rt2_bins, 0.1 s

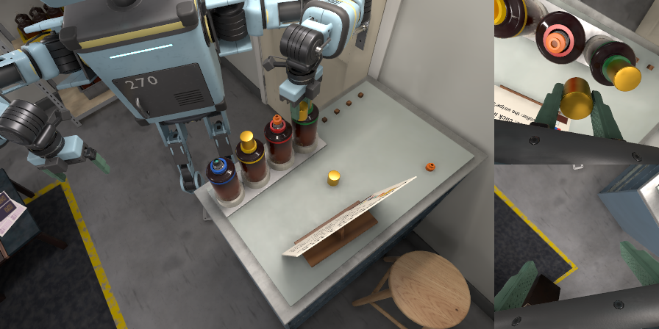R 380 -197 285, 0 0 -100, 0 100 0, 110. L 298 390 271, 0 0 -100, -64 76 0, 35. Base. Camera 832 262 910, -53 -5 -85, 13 98 -14

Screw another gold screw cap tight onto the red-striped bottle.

0 128 128 128 128 128 128 0 125 116 130 128 128 138 255 128 128 128
